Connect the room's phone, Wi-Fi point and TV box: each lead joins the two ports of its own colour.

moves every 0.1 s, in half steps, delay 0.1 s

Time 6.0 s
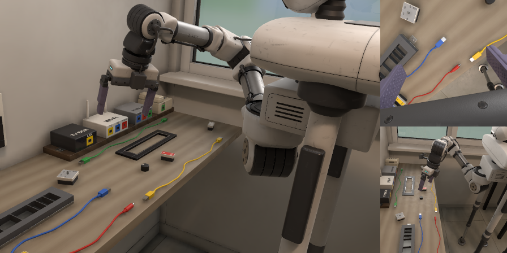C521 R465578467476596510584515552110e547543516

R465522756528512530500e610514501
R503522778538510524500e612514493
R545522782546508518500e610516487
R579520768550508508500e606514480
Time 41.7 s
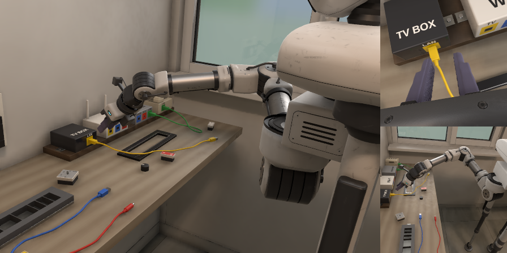C521 R444609518444573538556500583028e565556497

R558502534502540500500e520496496
R558502534502540500500e516486494
R558504534502540500500e514490496
R558504532500540502500e516514502
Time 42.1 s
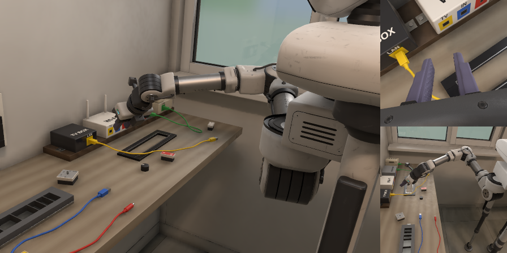C521 R454610524454573551574500567028e570556496

R558504532502540502500e514522504
R558504532502540500500e510512502
R560502532502540498500
R560502530500540500500
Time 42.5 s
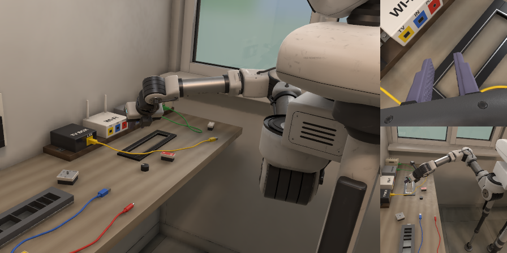C521 R466611531470572562590500543028e573559497

R560504530500540500504
R560504530502540500500
R560504528502540498500
R560502528502540500500
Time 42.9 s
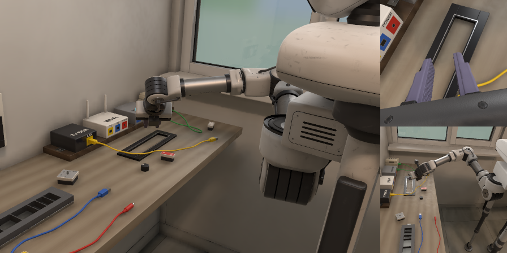C521 R479611538491572569599500513028e574558496

R560504528500540500500
R560504528500540500500
R560504526500540498500
R560502526502540498500
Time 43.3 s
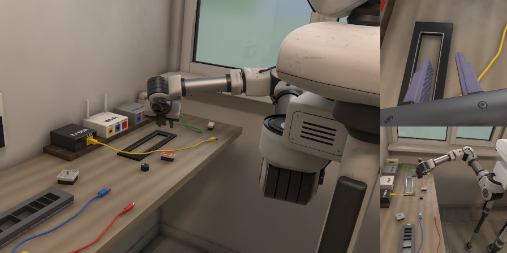C521 R492612544510572569599500485032e574557496

R560502526502538498500
R560504526500538500500
R560504526500540500500
R560504524500540500500
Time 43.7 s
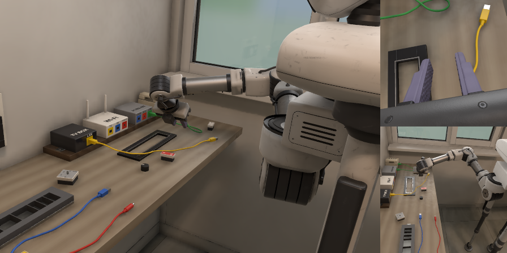C521 R504613549529571564591500459032e574558496

R558504522500540498500
R560504522500540498500
R558504524502540498500
R556506522502536500500
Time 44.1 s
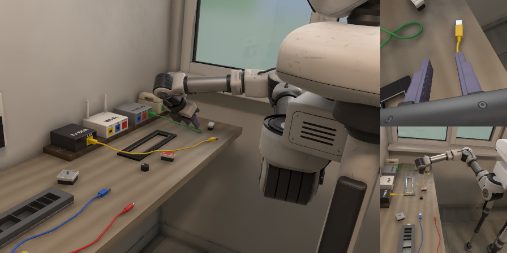C521 R516614554546571553576500435032e574559497

R550512522500532500500
R542522518500524500500
R528528514500514498500e498500500
R514520508
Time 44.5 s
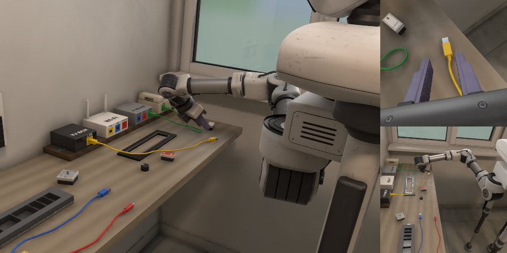C521 R525617558556571543561500421032e574562498

hold
hold
hold
R514514508500498502500
R528530516500496502500
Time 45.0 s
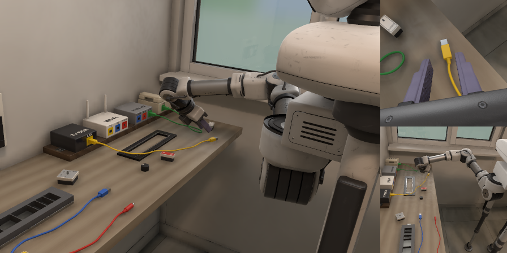C521 R526619559557571543560500420032e573562498

R536544522500494500500
R530546520500494500500
R520542514
R512536506500498500500
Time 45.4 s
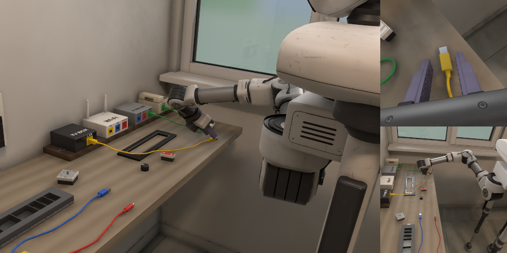C521 R533627563555571544563500422032e578565497

R504522502
hold
hold
R500506500500500500468
hold
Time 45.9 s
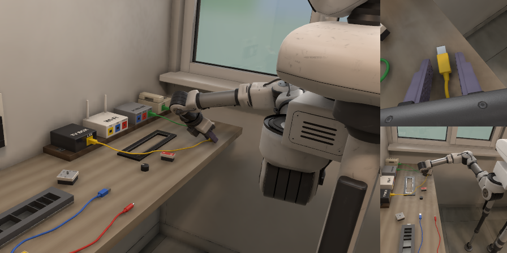C521 R534630564555571545564500423032e579567498

hold
hold
hold
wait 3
R498482502498498502500
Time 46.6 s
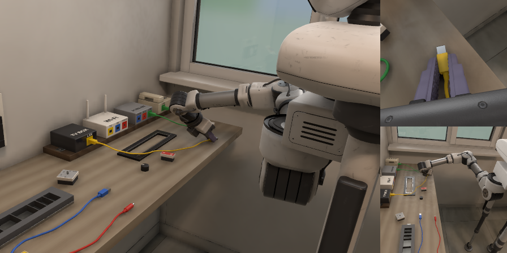C521 R534630563555570545563500423014e578567498

R494458504498494502500
R478432510498484502500
R460424516498472502500
R446426522496464504500
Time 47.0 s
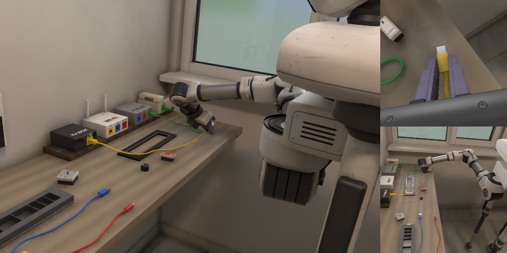C521 R532623564552571547567500426014e579563497

R444432522496460504500
R442434522496460504500
R440436520496458502500
R436440514496458502500e496488496
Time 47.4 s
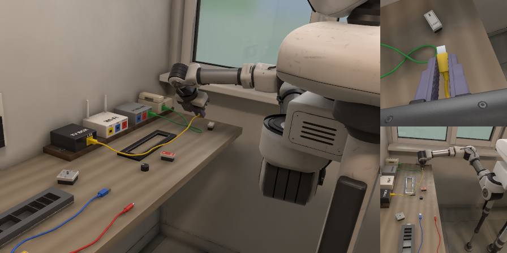C521 R519607569534574558586500449014e579556495

R432446506496458502500e496508504
R428450496498460502500e496510504
R422456484498460502500
R414462472500458500500
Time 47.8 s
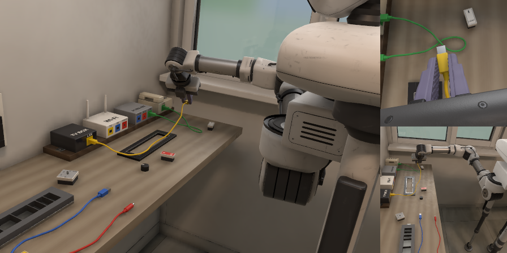C521 R505596569515575564597500476014e578556495

R408468460502458500500
R402478448504460500500
R400486438504460500500
R400494434504460502500
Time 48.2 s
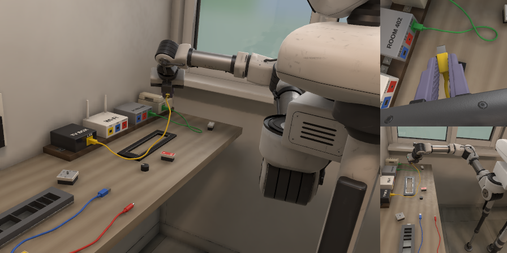C521 R486590560497574567600500505014e574554495

R402500432506460502500
R412510438506460502500
R422516444504460502500
R436524456502458502500
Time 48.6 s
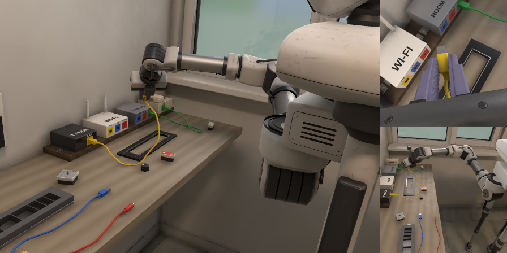C521 R468591547477572566594500533014e570554496

R446528464502458502500
R460536472500458502500
R468540478500458500500
R476546486500458500500
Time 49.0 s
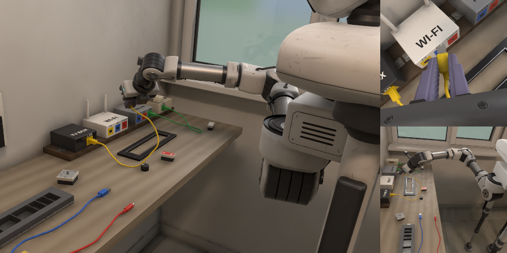C521 R457597540458571557581500559014e570560497

R482548490500460500500
R488550492498460500500
R488552492498460500500
R486558494498462500500
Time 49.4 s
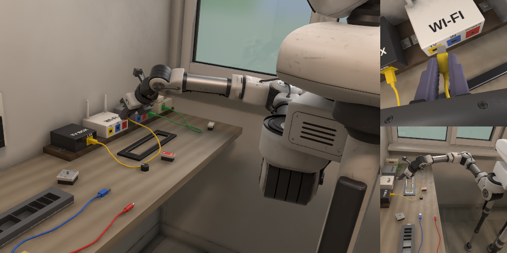C521 R454606538444571543561500579014e575569499

R486564496500468500500
R488562500500480500500
R490550502
R494530502
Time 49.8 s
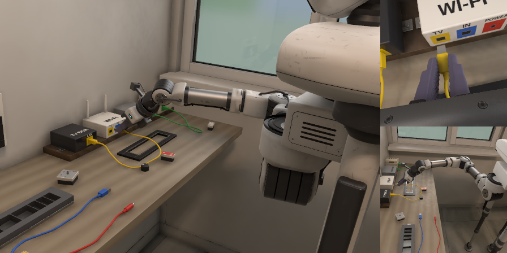C521 R451618538437571532545500589014e576578500

hold
hold
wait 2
R492498504
R486498508
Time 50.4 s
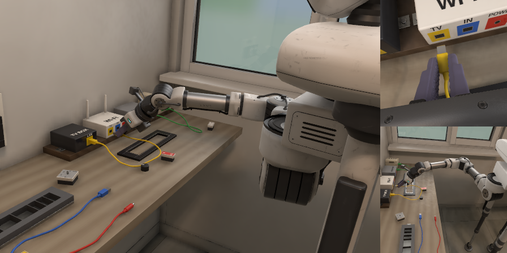C521 R451621538437571532545500589014e575580500

R484498510
R488500508502498502500
R488500506
R488500506
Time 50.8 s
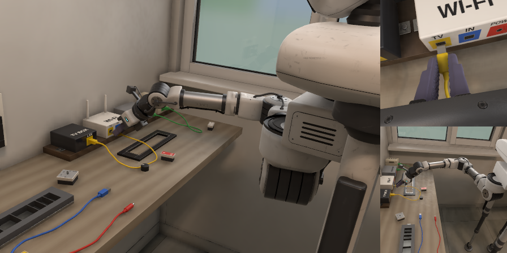C521 R448620539437571532545500589014e572581501

R484500508
R482502508
R478502510
R476502510502500502500
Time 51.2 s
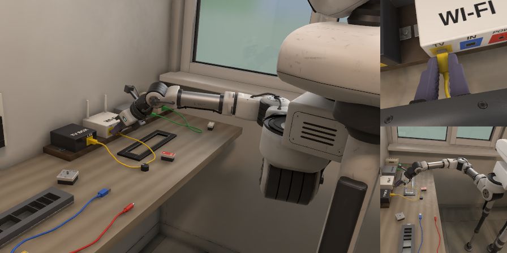C521 R446620541436570532545500589014e570581501

R474502512502500504500
R478502510
R478502510
hold
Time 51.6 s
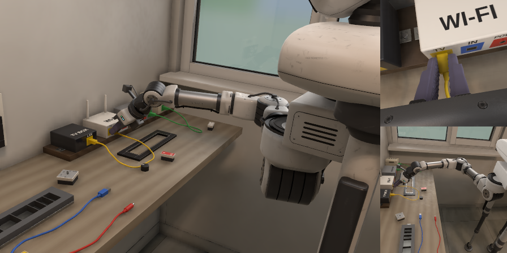C521 R444620541437571531545500589014e568581501

R478502510504502506500
hold
hold
hold
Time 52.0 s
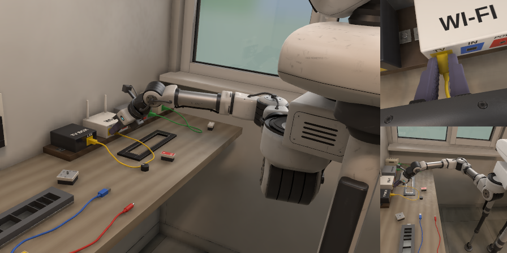C521 R444620541437571532545500589014e568581501

R486502506502500504500
R492502502
R498500500500500502500
R500500498
R500500496
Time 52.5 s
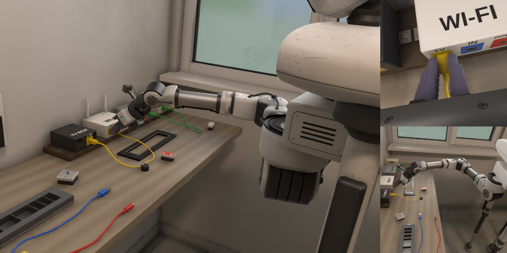C521 R444620541437570532545500589014e568581501

hold
hold
R502500496500500500514
hold
hold
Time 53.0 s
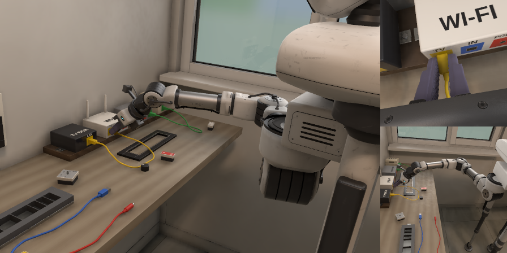C521 R444620541436570532545500589014e569581501

hold
hold
hold
hold
hold
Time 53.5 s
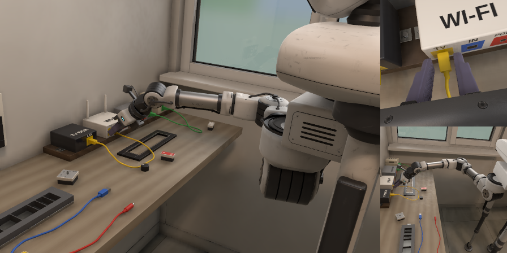C521 R445620541436570532545500589028e569581501

R508482496
R516462490
R526444476500506500500
R528444458500514500500
R518462432500524500500
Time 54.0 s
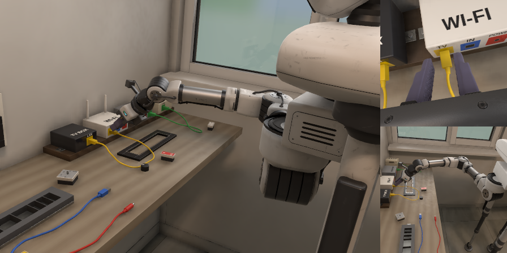C521 R448614538437570533546500589028e572577500

R510484416500532500500
R504500406500538498500
R502502404500540498500
R502502402498540500500
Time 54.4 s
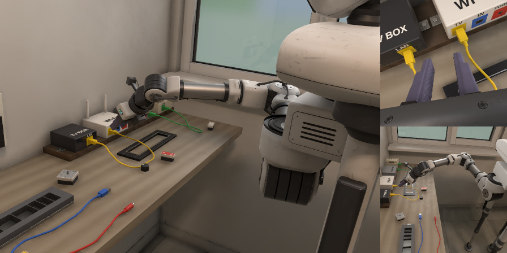C521 R451610523445571545563500577028e572569499

R504504402498538500514e434468498
R504504402498538500500
R504504400500540500500
R504506400500540500500
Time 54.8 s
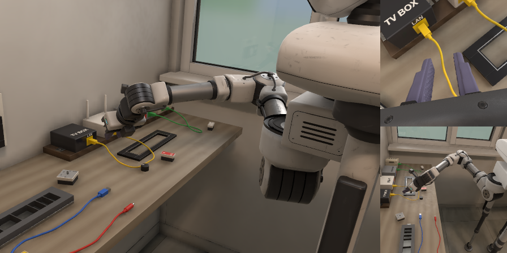C521 R452611503459571557582500558028e560563499

R504506400498540498500
R506506400498538498500
R506504398500538498500e390470463
R506504398500540500500e390462451
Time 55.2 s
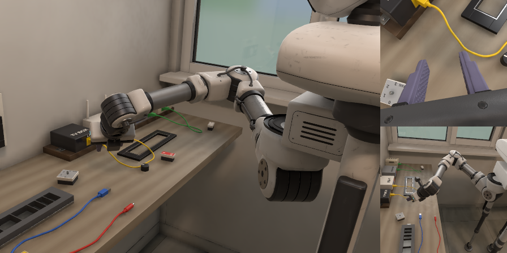C521 R453612483477572566594500533042e539561496

R504504400500540500500e394456442
R506510406498536500500e406466440
R506512418500532500500e420482448
R504522446500524500500e444492462
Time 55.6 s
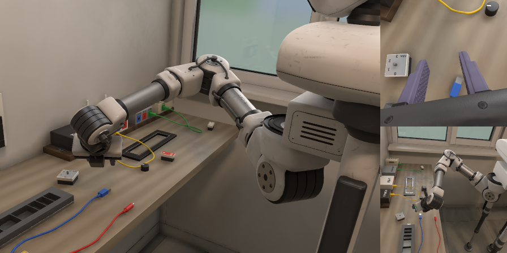C521 R454613463495572570600500507042e518553485

R502530476498514500500e470488474
R502522496498506500500e490488486
hold
hold
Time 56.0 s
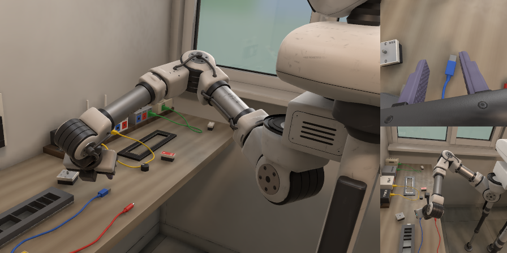C521 R455617456503572570600500495042e511550479

hold
hold
R502520502500498500500
R504540504500496500500
R504554506500494500500
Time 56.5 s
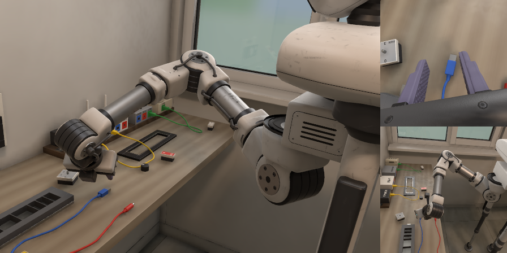C521 R455619456503572569600500495042e510551479

R502552506500494500500
R502544504
R500534504
R500520502
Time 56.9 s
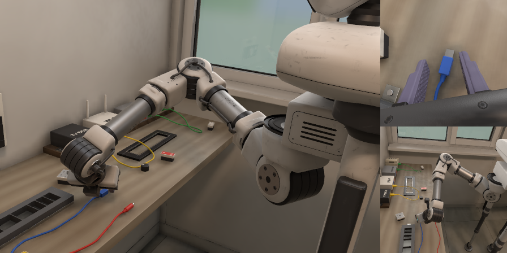C521 R456629457501572569600500499042e509556480

hold
hold
R500508502500500500460
R500508502500500500460
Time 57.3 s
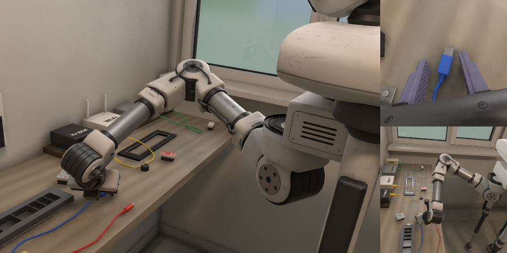C521 R456631457501572570600500499042e509557480

R500508502498500500460
R500508502498500500465
hold
hold
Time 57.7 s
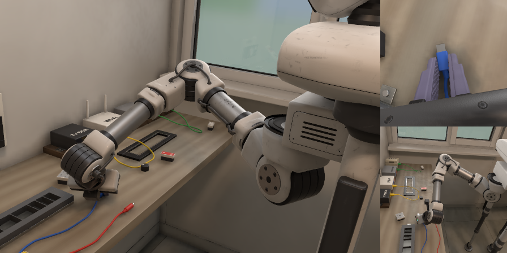C521 R456631457501571570600500499014e508557480

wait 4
R496486504
R486464508498498500500
R454452522498494500500
R428456536498488500500
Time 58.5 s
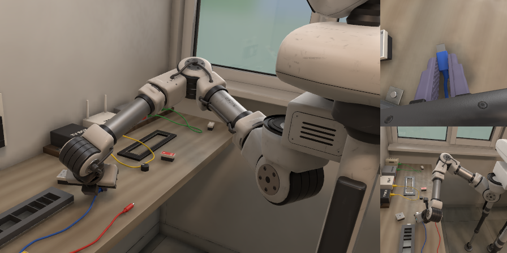C521 R454626458500572569600500500014e510555480

R424466560498478500500
R440470582498468500500
R476470600500462500500e582498548
R508472608500460500500e612516565
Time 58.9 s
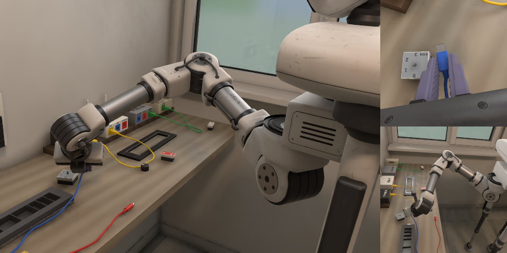C521 R440619471489573567599499516014e514552482

R533476610502460500500e638536573
R544476608502460502500e648530559
R546478606502462502500
R542480608502462502500
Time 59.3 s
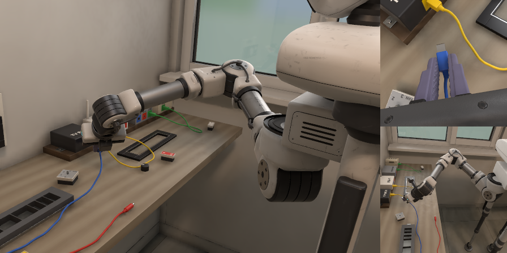C521 R446614493470572562590500543014e539557495

R538486608502460502500
R533492610502460502500
R527498612502460500500
R519502612502460500500
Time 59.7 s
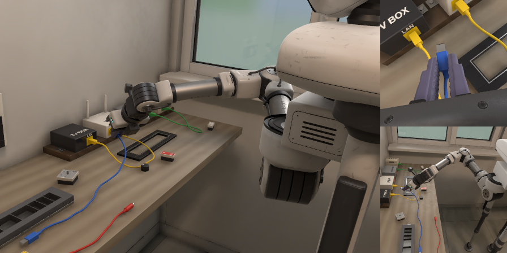C521 R454611515454571553575500566014e566559498

R513508612502458500500
R510512608500460502500
R506522596500466502500
R502534578500472500500
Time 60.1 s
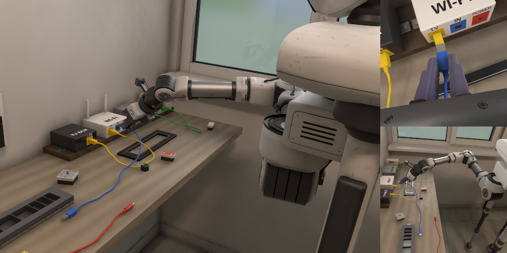C521 R456613537440570539555500584014e579566498

R496542548502482500500
R492542524502492500500
R494528506
hold
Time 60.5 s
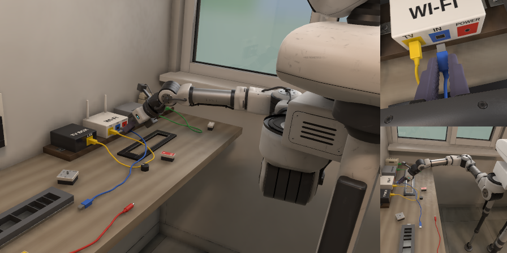C521 R455620546436570533545500589014e578575499

hold
hold
R494498506
R488498510
R486498508
